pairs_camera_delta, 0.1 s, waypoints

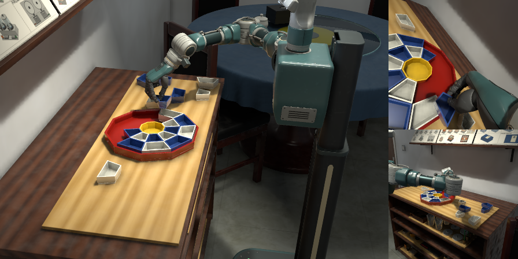R -139 -118 1893, -2 87 50, -97 11 -23, 0, tips 15 39 124, 23 52 125, 6 54 125, -10 43 56, -22 41 51. Base. Camera 944, 3 -87 -49

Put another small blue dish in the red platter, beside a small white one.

position x=+1 y=+12 z=-19 rotation rx=-0.2 ry=+8.0 rz=+3.9 grip=+1 thumb thumb_x=+2 thumb_y=+18 thumb_z=-8 index index_x=-2 index_y=-10 index_z=-4 middle middle_x=-1 middle_y=-8 middle_z=-4 ring ring_x=+0 ring_y=-1 ring_z=+0 little little_x=+0 little_y=+0 little_z=+0 | base forward=+0 left=-1 turn_left=+0.0
